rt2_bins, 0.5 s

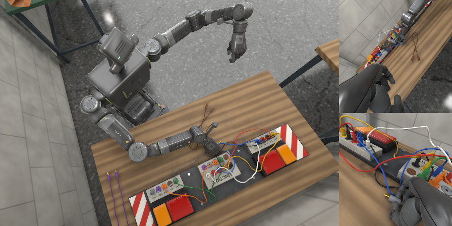R 667 85 820, 9 38 -92, 98 -22 0, 0, tips 19 40 105, 18 61 107, 6 44 64, -10 41 57, -22 41 52. L 419 473 1041, 0 0 -100, -70 71 0, 15, tips 17 -25 106, 17 -68 108, 6 -43 75, -10 -40 66, -21 -39 60. Base. Camera 552 -159 1781, -23 21 -95, 76 65 -4

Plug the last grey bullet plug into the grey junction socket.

0 129 124 180 121 130 137 255 128 128 128 128 128 128 128 128 128 128 129 127 128 128 128 128 128 128 128 128 128 214 128 128 128 128 128 128 128 128 128 128 128 128 128 128 128 128 128 128
